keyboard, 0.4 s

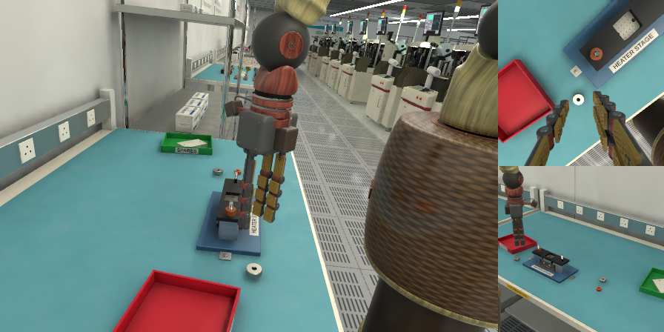R 42 288 488, -2 100 -1, 66 2 75, 41. Camera 1257, 4 38 92, 99 -11 0

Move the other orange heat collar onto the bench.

> a35 r8 w64 e8 x6
